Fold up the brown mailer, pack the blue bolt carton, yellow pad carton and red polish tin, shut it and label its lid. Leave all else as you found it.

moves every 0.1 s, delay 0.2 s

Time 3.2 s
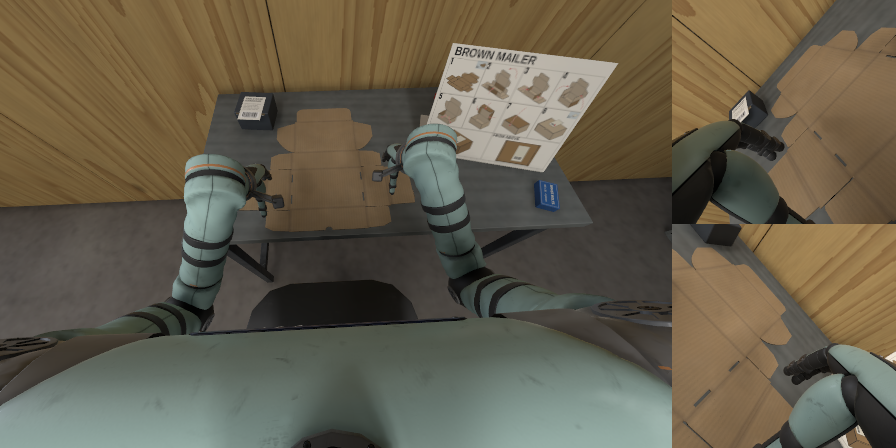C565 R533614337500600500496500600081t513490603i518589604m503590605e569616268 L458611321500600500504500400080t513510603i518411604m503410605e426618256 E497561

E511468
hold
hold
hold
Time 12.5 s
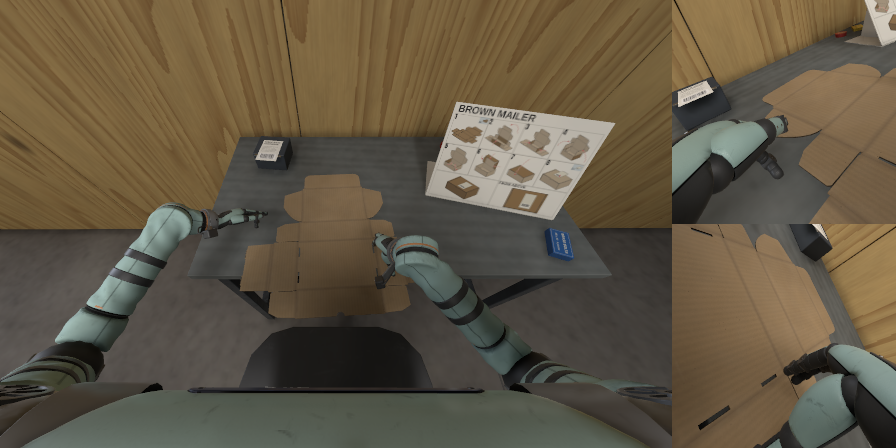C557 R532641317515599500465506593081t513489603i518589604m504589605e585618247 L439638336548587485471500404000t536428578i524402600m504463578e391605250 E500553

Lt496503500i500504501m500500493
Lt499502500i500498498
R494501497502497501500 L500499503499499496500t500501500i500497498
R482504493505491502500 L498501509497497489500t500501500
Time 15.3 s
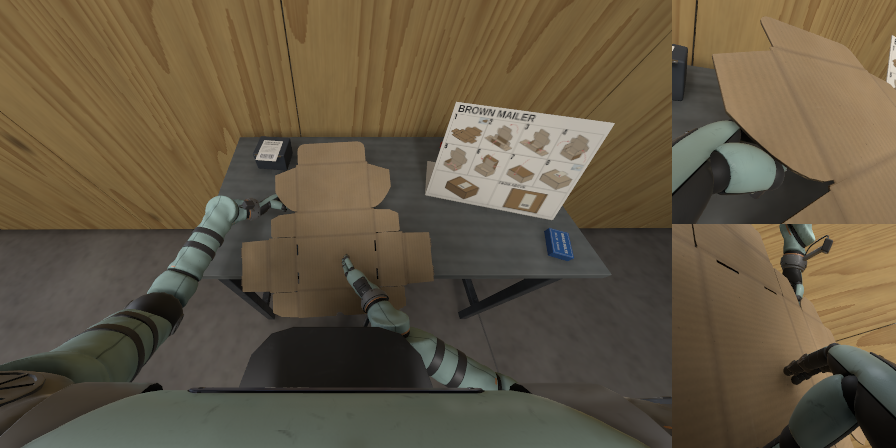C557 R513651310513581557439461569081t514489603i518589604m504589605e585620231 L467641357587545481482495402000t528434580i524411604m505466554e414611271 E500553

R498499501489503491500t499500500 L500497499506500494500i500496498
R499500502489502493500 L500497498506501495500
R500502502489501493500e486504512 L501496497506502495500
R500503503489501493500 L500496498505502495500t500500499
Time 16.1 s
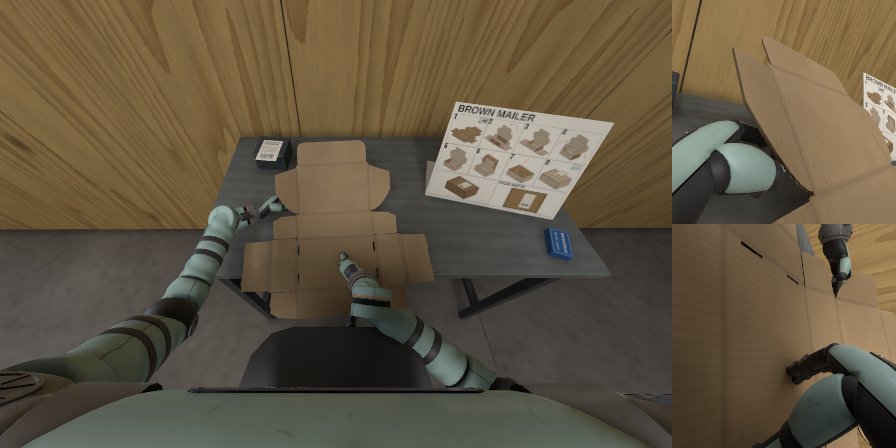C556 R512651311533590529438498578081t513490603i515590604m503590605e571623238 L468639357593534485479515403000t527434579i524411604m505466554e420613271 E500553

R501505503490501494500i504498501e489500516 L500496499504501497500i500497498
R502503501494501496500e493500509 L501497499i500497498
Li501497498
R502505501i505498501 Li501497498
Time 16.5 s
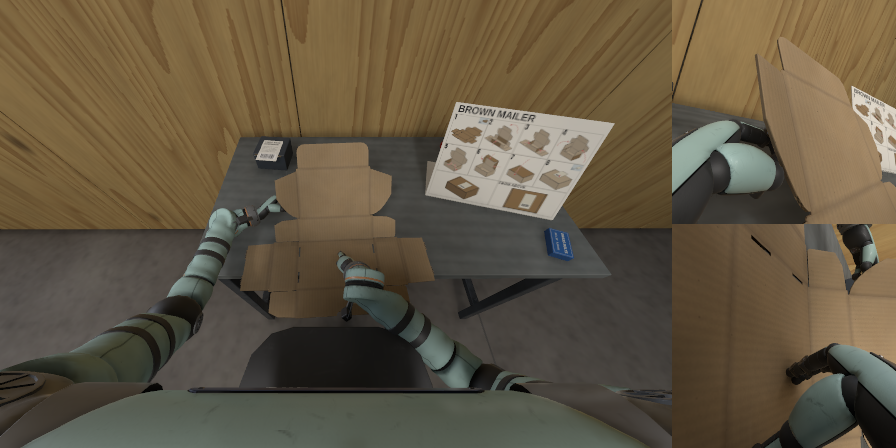C556 R512651311539590519438510578081t513490603i515590604m504589605e568623243 L468638356594530485478521405000t527434579i524411604m505466554e422613271 E500553

Lt501501500i501497498
R502506500500501495500i506498501 L500495494500505502500i500496498
R501506499504500491500 L499487485501512504500
R501506499506499489500i507498501 L497482481501516506500t501501501
R501506500505500490500i507497501 L496483483500516508500
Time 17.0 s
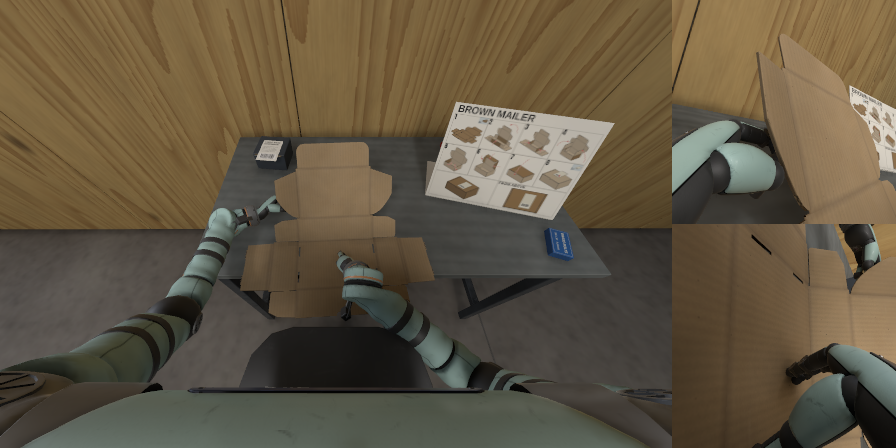C556 R512651311541588521439510578081t513490603i515590604m504589605e567623243 L468637354593532480472521406000t527434578i524411604m505466554e419612272 E500553

R502506500502500493500i507497501 L496484486499516510500i501497498
Ri508497501 L497485490499516511500t501500501i501497498
L498486492498515512500i501497498
L498487492498514512500i500497498
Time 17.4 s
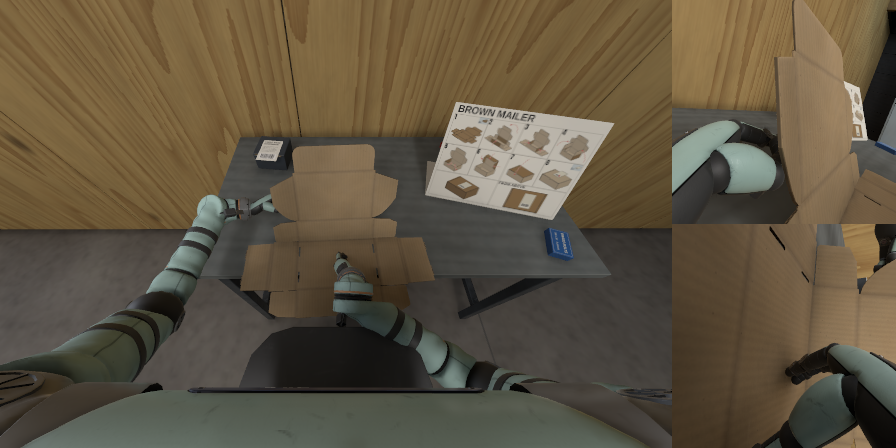C556 R512651311549582530439508578081t513490603i516590604m504589605e567623244 L466631346580543459448515416000t527435579i524411604m505466554e412607275 E500553

Ri509497501 L498489491499515511500t501501501i500497498
L499491491500516511500i500497498
Ri509496501 L500493491501516511500i500497498
L500496491501516510500t501501501i501497498
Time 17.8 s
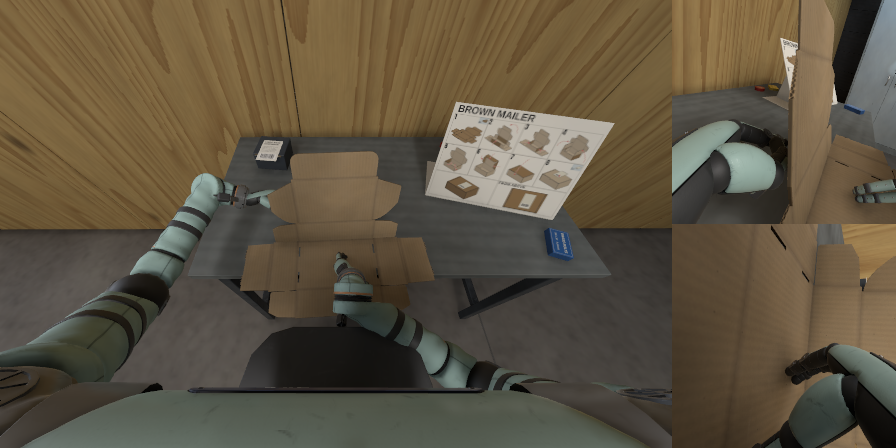C556 R512651311549582530438508578081t513490603i516590604m504589605e567623243 L464627342560554441429503430000t528434579i524411604m505466554e408600282 E500553

Ri509496501 L501500490503516510500i501497498
L502504490506516508500i501496498
Ri509495502 L502509490507515506500t500501501
Ri509493502 L503516489506512505500i500497497
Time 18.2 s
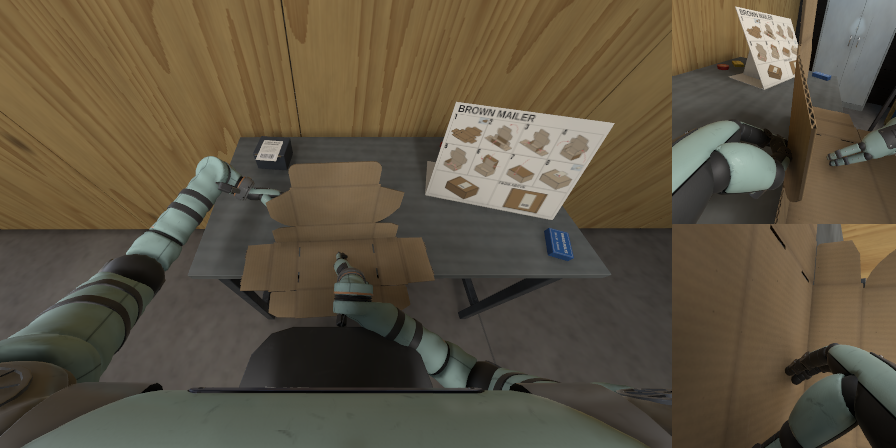C556 R512651311549582530439508578081t513490603i517590603m504589605e567623243 L463627337535564432414493449000t528434579i524411604m505466554e408596287 E500553

Ri509492502 L503521488506510504500t499500500i500497497
Ri509491502 L503523487505507503500
Ri509489503 L503522485504505502500
Ri509488503 L503518483504506502500i500501499
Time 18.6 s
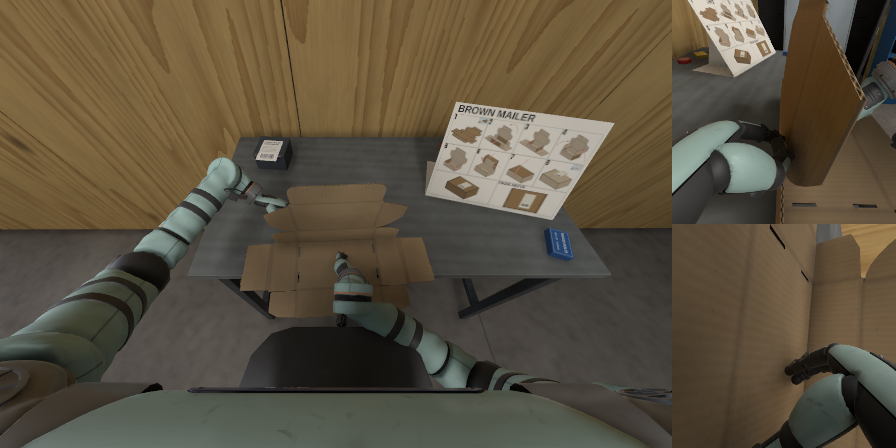C556 R512651312549582530439508579081t513490603i517589604m504589605e567623243 L463635333520573434407492463000t528435580i524406601m505466554e410598286 E500553

Ri508487503 L496512491503502500500
Ri508485503 L485506507501493495500i500502500
Ri507484504 L477503516501487492500i500503502
L475503515501485491500i500504502
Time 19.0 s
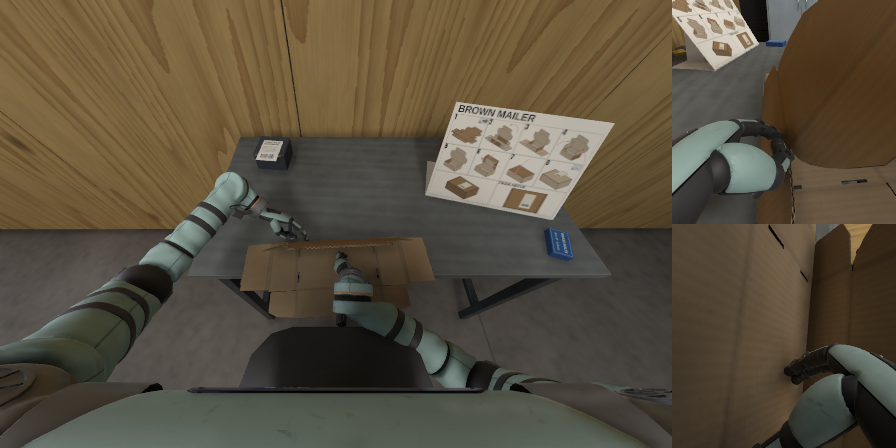C556 R512651312549582530439508579081t513490603i518589604m504589605e567623244 L462642329518576437406494466000t528435580i524404599m505466554e409601282 E500553

L475505511501485490500i500504502
L476506508502486490500i500504502
Ri508486503 L480506500503487491500e496512480
L486505489503487493500i500501501e493516468
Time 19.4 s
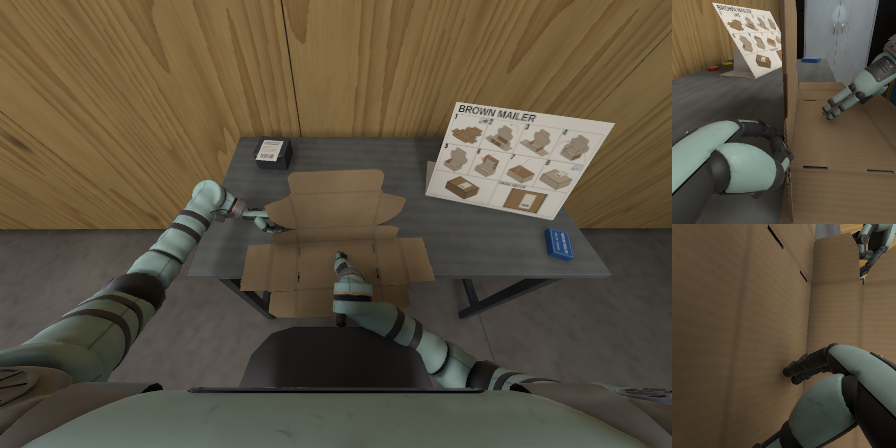C556 R512651312549582530439508579081t513490603i517587605m504589605e567623243 L452644335542572445416508446000t528434579i524408601m505466554e406603277 E500553

L494501480503489496500
L503497475
L512496475
L520496479
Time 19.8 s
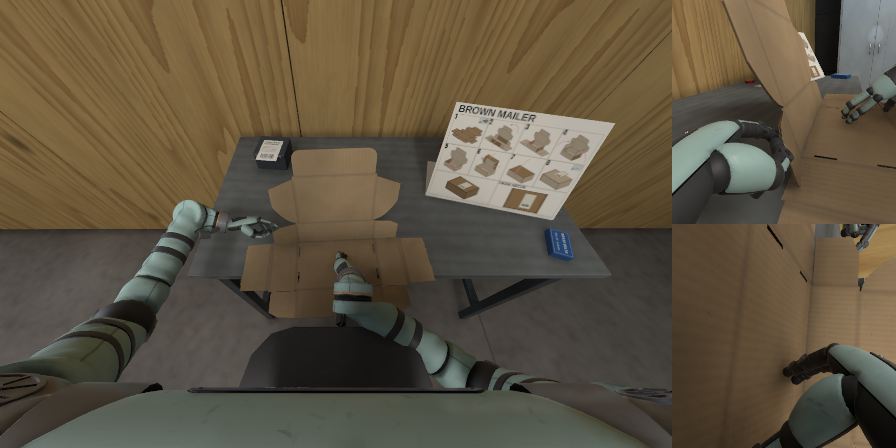C556 R512651312549582530439508579081t513490603i518587605m504589605e567623243 L447646330557570457428517433000t528435579i524407601m505466554e403609262 E500553

L524496486i501502501
L526497492
L526498498
L526499503i501499500
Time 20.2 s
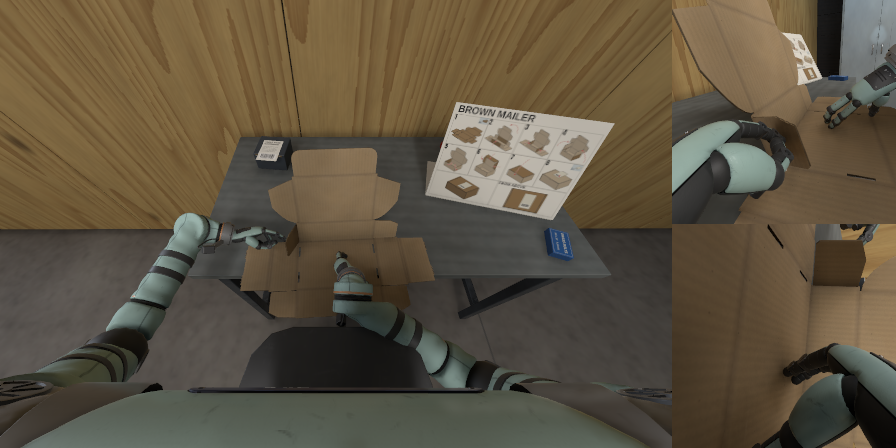C556 R512651312549582530439508579081t513490603i518588605m504589605e567623244 L455645322557570457428517433000t528435579i524409602m505466554e404613256 E500553

L520499504
L510499502i500498500
Li500498500
hold
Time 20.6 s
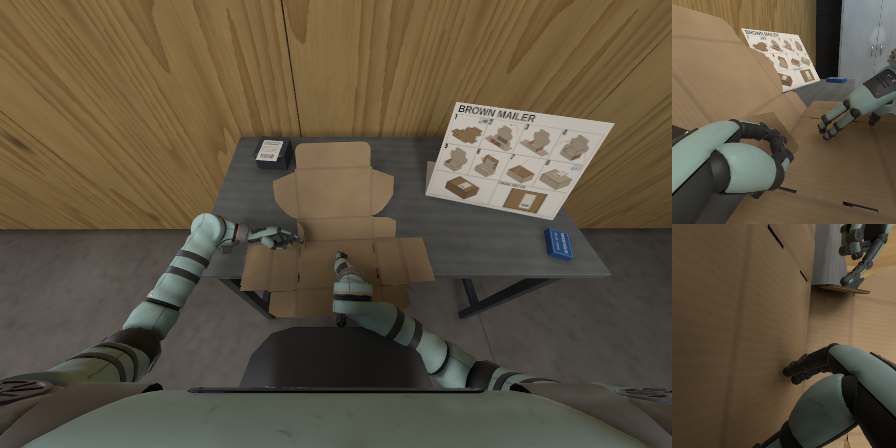C556 R512651312549582530439508579081t513490603i518588605m504589605e567623243 L464645323557570456428517433000t528435579i525409602m505466554e407614257 E500553

hold
Li500501500
Li500502500
L502499501i500501500
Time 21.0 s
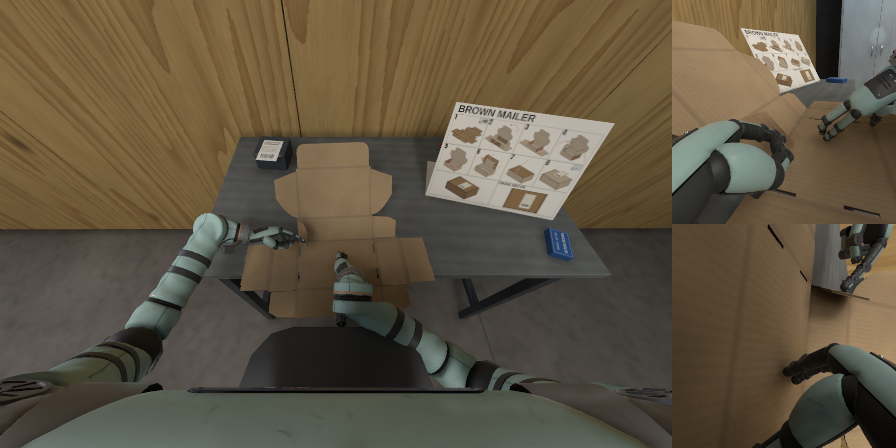C556 R512651312549582530439508579081t513490603i518588605m504589605e567623244 L464645323557570456428517433000t528435579i524407602m505466554e407614258 E500553

Li500498499
hold
Li500497499
hold
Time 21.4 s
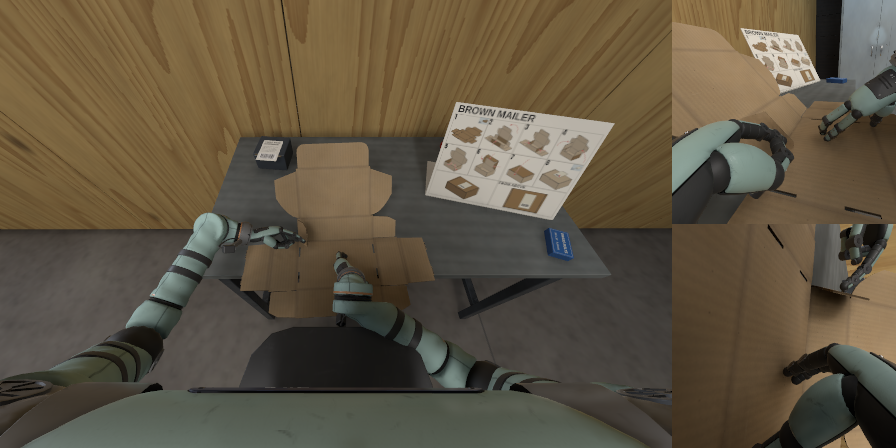C556 R512651312549582530439508579081t513490603i518588605m504589605e567623244 L465645323557570456428517433000t528435579i524408602m505466554e408614258 E500553

hold
Li500499499
hold
R503504499 L494494493502500501500
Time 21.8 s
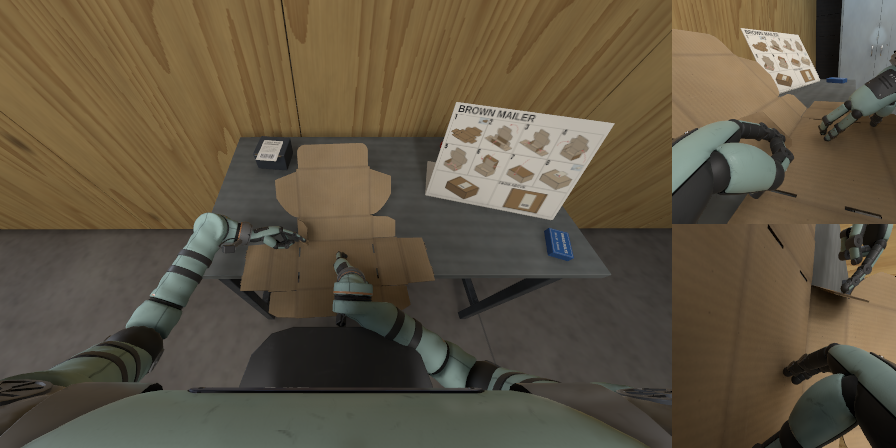C556 R512651312549582530439508579081t513490603i518588605m504589605e567623244 L465645323557570456428517433000t528435579i524406602m505466554e408614258 E500553

R503499499 L480485480507498504500i500501500
R503497499495498498500 L475482469511497505500i500501500e480500456
R502497501493493501500i505487502 L480487465511497503500i500501501e489502452
R501498503491488504500i503490501 L488494465510497501500
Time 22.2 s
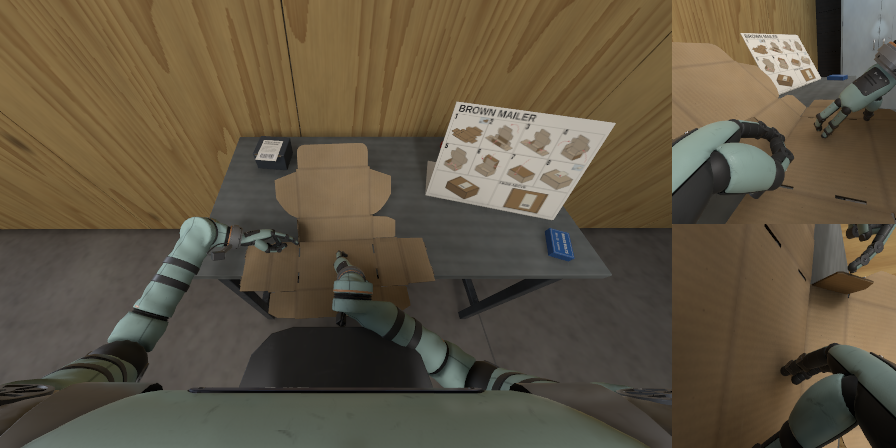C557 R512649311549582529438510578081t513490603i522583606m504589605e566623243 L458640316555576465429521433000t528435579i524407601m505466554e401614246 E500553

R500500506490485505500i501495500 L494499466510497500500
R500501507490485506500i500498501 L496502467510497499500
R500501508490485506500i500502500 L497503467509496499500
R499501508490485506500i499505499e519490523 L497503467509496499500e518499452
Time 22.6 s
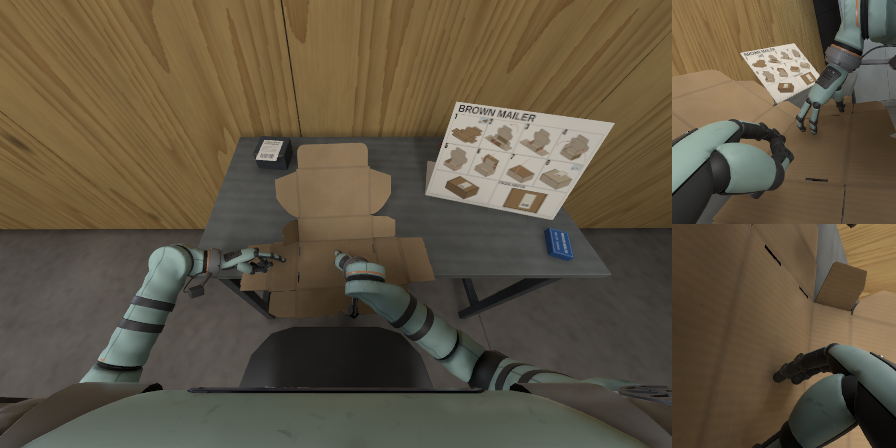C556 R511649314537589526423513562078t513490603i523572608m504589605e572622249 L453640302556581481432531433000t528435579i524407602m505466554e402614225 E500553

R499501508491485507500i499508498 L498504468510497499500e522497455
R499501509491485507500i499510498 L501508469510496499500e527496457
R499501509490485507500i501508499 L506511472511495499500
R499500510490485507500i498507499 L512515474512495499500
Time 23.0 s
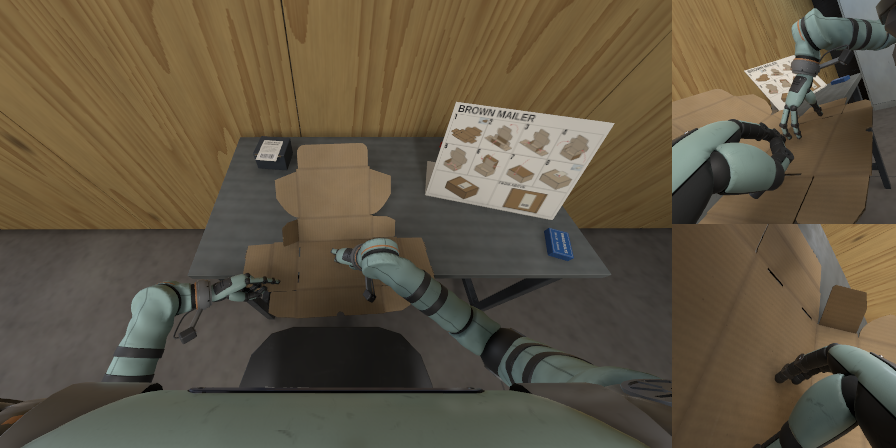C556 R509650318522595521409512540081t513490603i521577606m504589605e580617259 L452643288558582497437542435000t528435579i524407602m505466554e412613204 E500553

R499500511491485507500i497507499 L516518476512495498500e537492468
R498500510491485507500i497506499 L518520477513494497500e528489473
R498500510490485507500i498504499 L518521478513494498500e522488477
R498500509491487507500i499502499 L517521480512495498500e518491484
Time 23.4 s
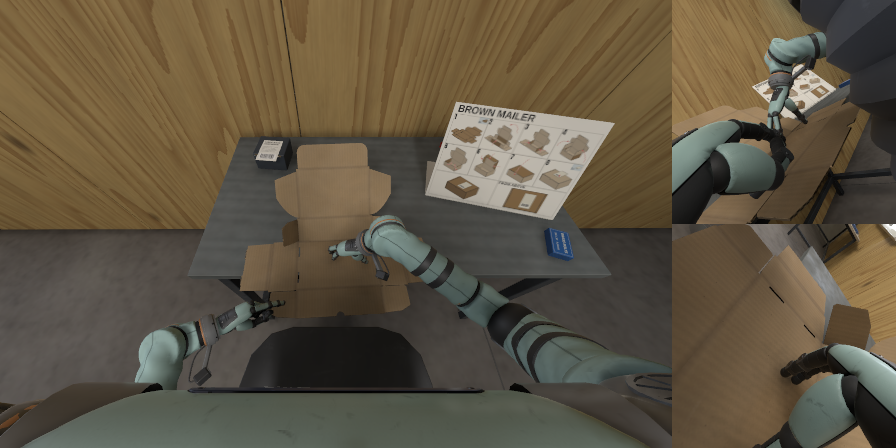C556 R508650322508599510402507516081t513490603i519587605m504589605e583611270 L458651278559578519445557439000t528435580i524407602m505466554e427610189 E500553

R498501507493490506500 L516521484511496498500e515495491
R498504505496493504500 L514521490509496499500e511500498
R499506502 L513519496506497499500e505503503
R500506500 L512517501504499499500e499506508
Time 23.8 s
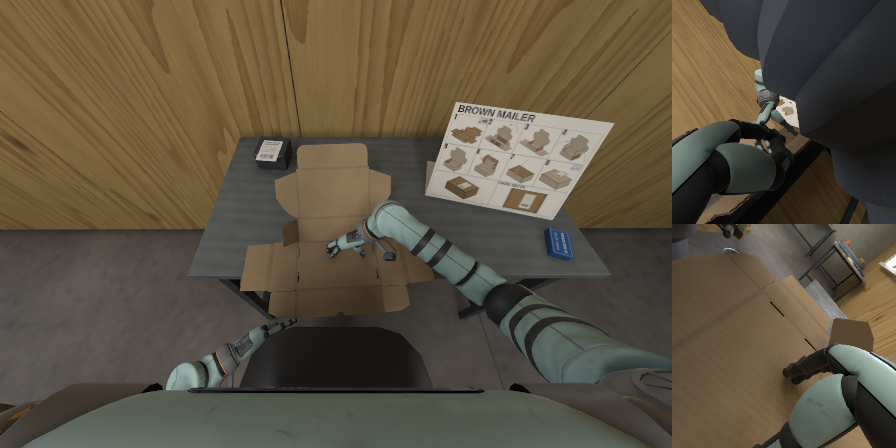C556 R507652325499600500400499499081t513490603i518586605m504589605e581608276 L466660272560572536451568445000t528435580i524407602m505466554e434607184 E500553

R501507500500500499500 L509514506e495507510
R500508500m499501501 L506509511501500500500e491507511
Ri500504499 L504503517e486507513
R501508500499500498500t499500500i500505498 L503500517e487506511
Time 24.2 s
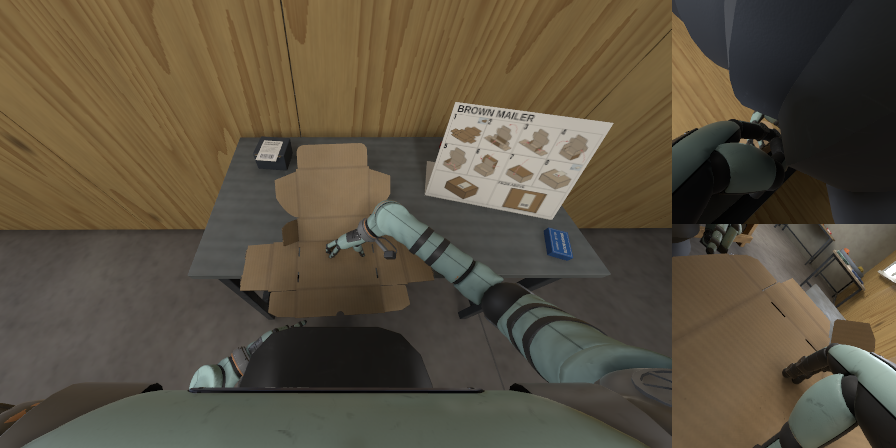C556 R506653326497600501400497499081t513489603i517586605m504589604e580609276 L470667275560569540453571448000t528435580i524407602m505466554e432611190 E500553

L501499510e493503505
Ri500501499
Rt500501500i500499500
Rm500501502 L499498502i498498499
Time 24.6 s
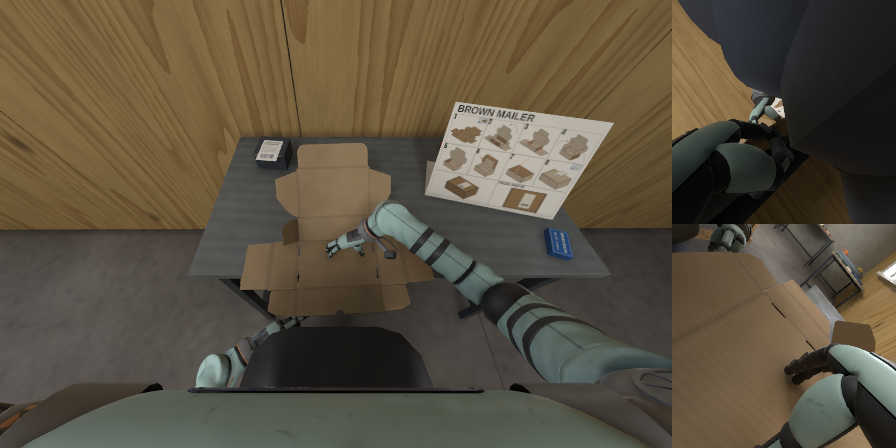C556 R506652325497600501400497499081t513489603i518590604m503589604e581609276 L471667279560569540452571448000t528435580i525409603m505466554e429612193 E500553

L499493504
L498482506e488495496
R500508500t500501501 L498474509499499500500i498496498e483494495
L498471513498499501500e483495498
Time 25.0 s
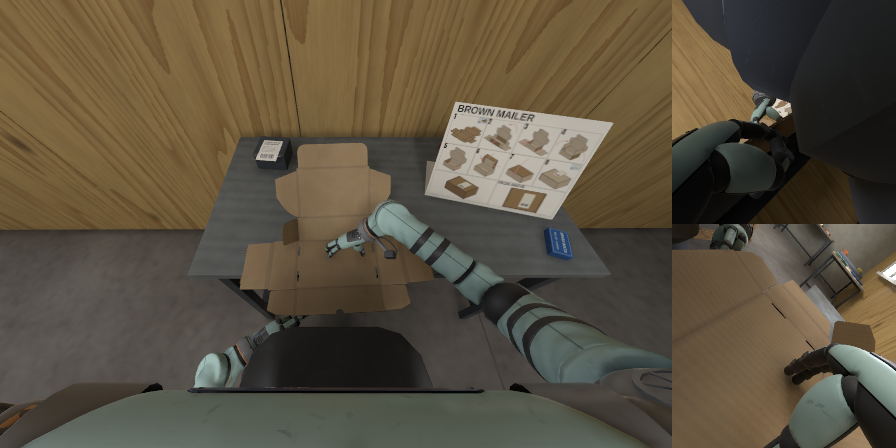C556 R506652326497600501400497499081t513489603i518589604m503590605e580609276 L470664280560570540452571448000t528435580i525410603m505466554e426611192 E500553

L498472516497500502500i498494497
Rt500502500m501501501 L497474521496500503500
L497478525496500503500
L497484529496500503500i500495498
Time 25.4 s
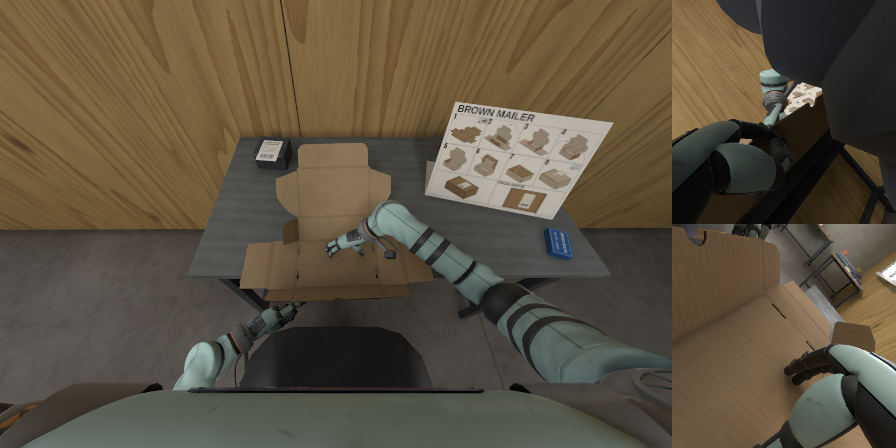C556 R506652326496600501400496499081t513489603i518589604m503590605e580609276 L469653286557574537450566445000t528435580i523410602m505466554e417610194 E500553

Rm502500501 L497491531494499504500
L497498533493499506500e482507535
L497504532492500507500e489509535
Rt500503500 L497511528489500509500i498494498
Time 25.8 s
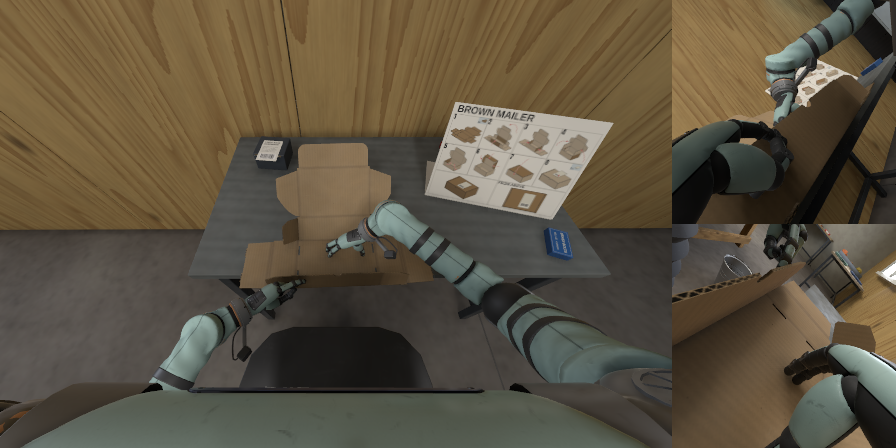C556 R506652326497600501400497499081t513489603i518589604m503590605e581609276 L468649299551580530445558440000t528435580i525410602m505466554e407613207 E500553

L495508515492498507500
Rt500504501m502500501 L491494492500498499500i497496499
Rt500506502 L487488475504498493500i495499500
Rt500507502 L482494467504498492500i496500501
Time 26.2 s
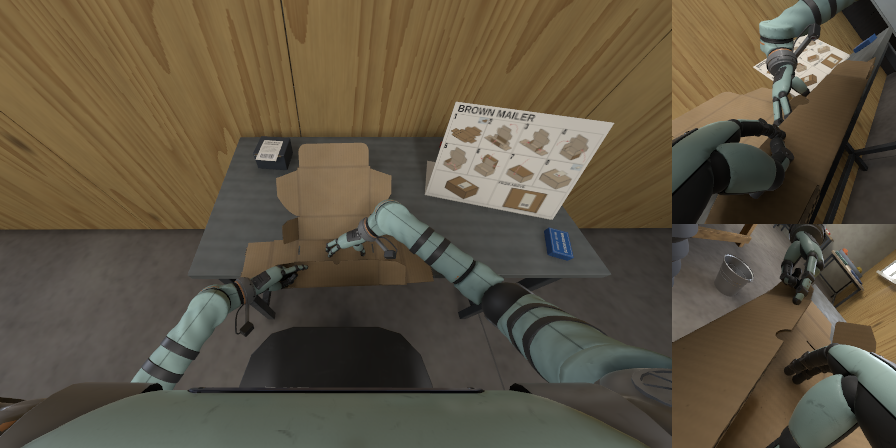C556 R506652326497600500400497499081t513489602i518589604m503591605e580609276 L466650303546585524442550436000t528435580i526403600m505466554e403613213 E500553

Rt499508502m502499501 L477501467502498494500i497501501
L473506471500497496500
Rt499507501m503498501 L473506481499498497500i500501501
Rt499506501m503498502 L477503498499499498500i501503501
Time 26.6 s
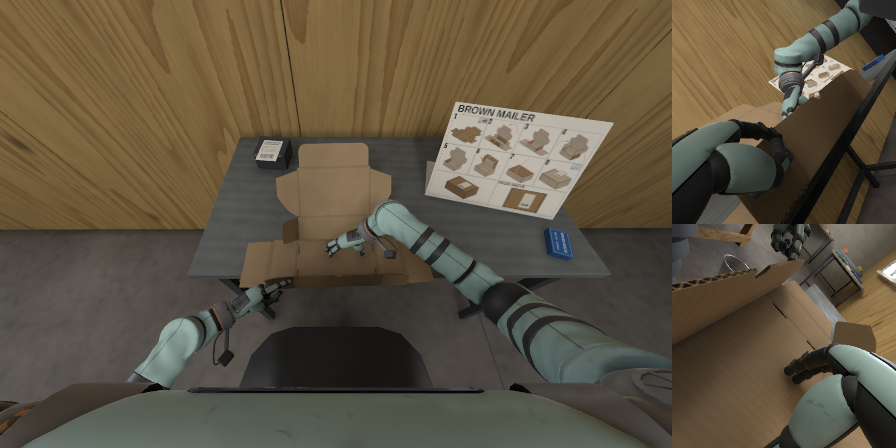C556 R506652326497600501400497499081t513490603i518589604m503591605e581609276 L457649290553580529449557436000t528435580i522403600m505466554e401605198 E500553

Rt499505501 L485501514i501502501
Rt499504500m503497502 L496499524i501501500
L507497526499500500500i500501500
Rm503497501 L515496523
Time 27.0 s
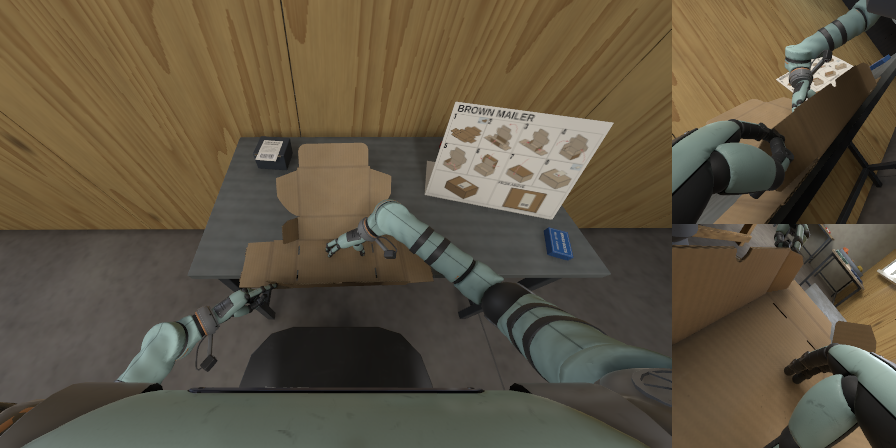C556 R506652326497600501400497499081t513491603i518589604m503591605e581609276 L451649294554579529450558435000t528435580i524407602m505466554e399605201 E500553

Rm503497501 L520497518i500501500
Rm503497501 L523498511
Rm503496502 L525498506i501499500
L525499502
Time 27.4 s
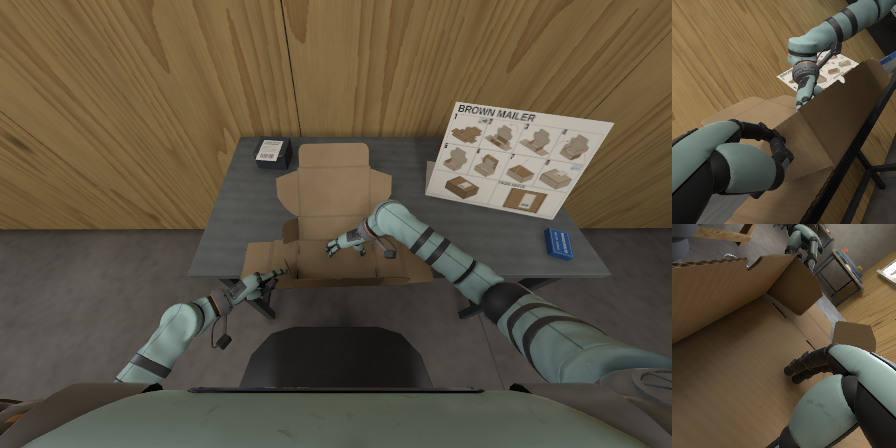C556 R506652326497600501400497499081t513490602i518589604m503591605e581608276 L459648301554579528451558435000t528435580i523409602m505466554e399609210 E500553

L520500500
L510500499i501499499
Rt498504501 L503499500
Rm503495502
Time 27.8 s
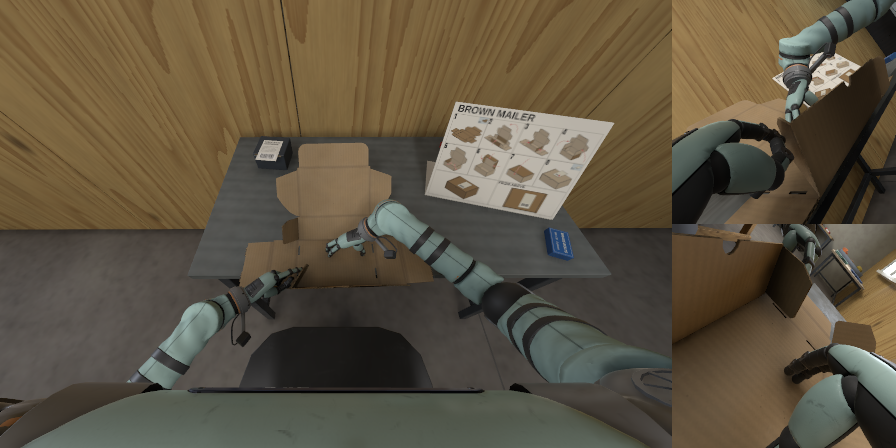C556 R506652326497600501400497499081t513491602i518589604m503591605e580608276 L467648301554579529451557435000t528435580i524408602m505466554e401611211 E500553

hold
Li501500500
hold
L499500500
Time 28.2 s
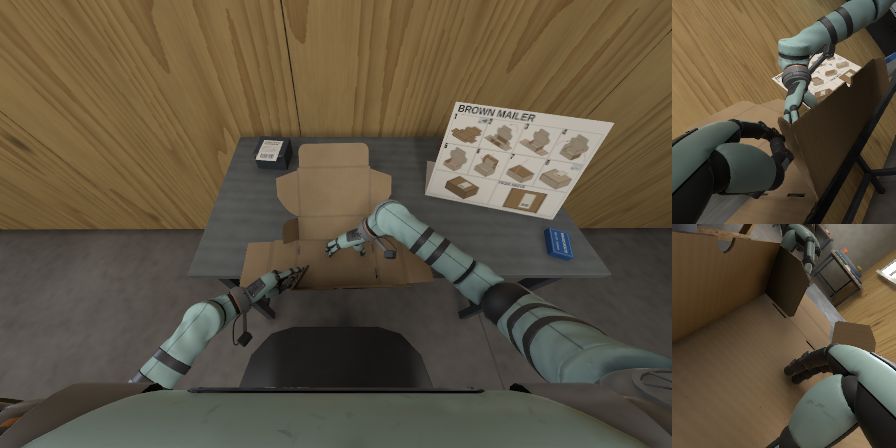C556 R506652326497600501400497499081t513490603i518589604m504590605e581609276 L467648301554579528451557435000t528435580i524407601m505466554e401611212 E500553

hold
Li500501501
hold
Rt497504500
Rm503495501
hold
L493493499499498501500e496496495
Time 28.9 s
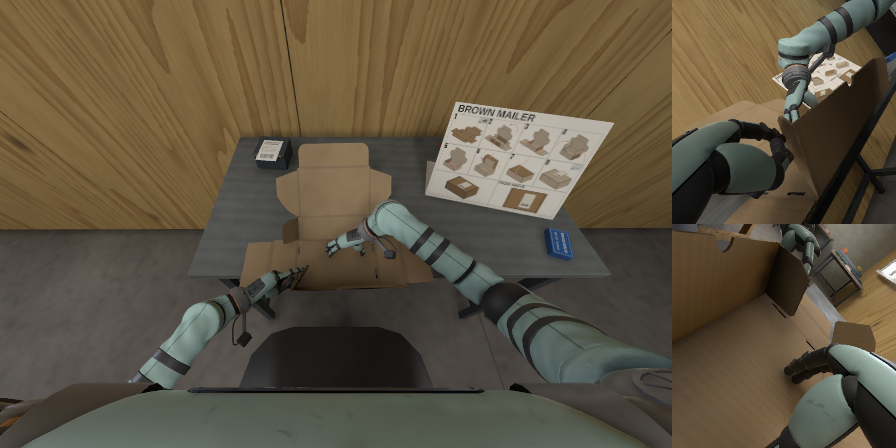C556 R506652326497600501400497499081t513490602i518589604m503590605e581609276 L467649301554579528451557435000t528435580i525407602m505466554e401611212 E500553

L479479495497495504500e487486487
L471472491497492506500e488482477
L473478488499488506500i500499499
Rm502494503 L476488487502485505500i500500499
